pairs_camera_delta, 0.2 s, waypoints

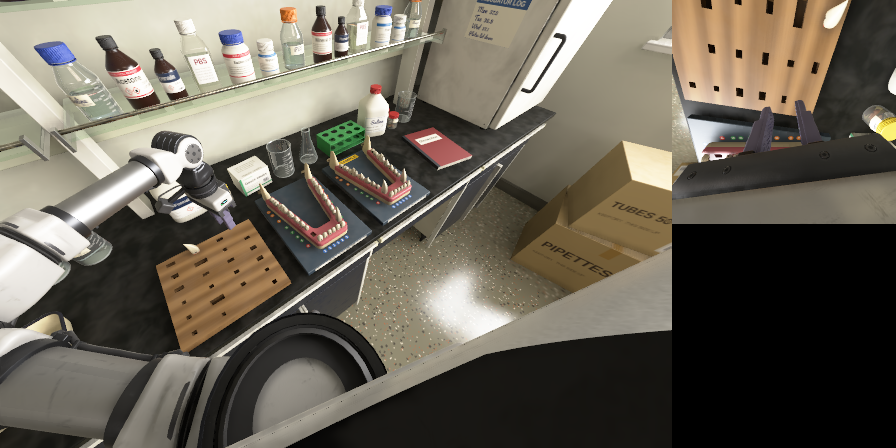R -302 -6 611, 1 61 79, -87 -39 31, 30. Base. Camera 612, 0 -61 -79

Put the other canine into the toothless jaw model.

position x=-66 y=+16 z=-6 rotation rx=+0.0 ry=+7.2 rz=+10.2 | base forward=+0 left=+0 turn_left=+0.0
